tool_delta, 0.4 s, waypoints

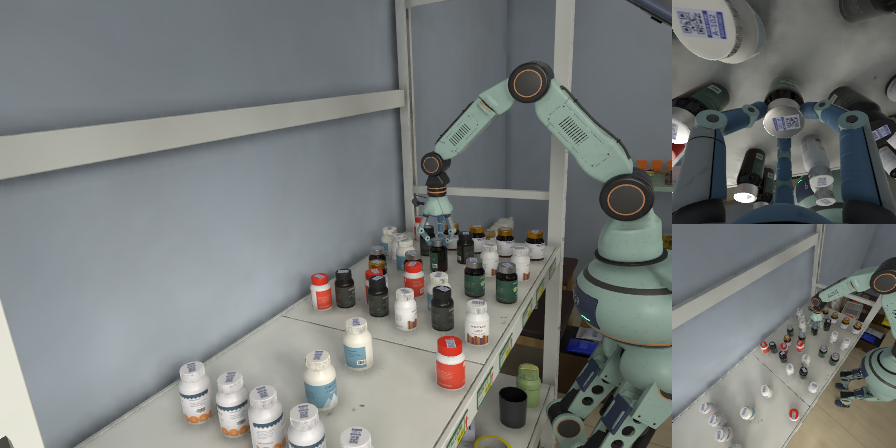R 287 497 1472, 1 100 0, 99 -1 17, 39, tips 0 -29 146, 25 15 145, -22 13 145. Base. Camera 601, -2 27 96, 100 8 0

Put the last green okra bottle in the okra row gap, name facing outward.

R500500467500500500485t500517493i479487490m520488490 B500500500
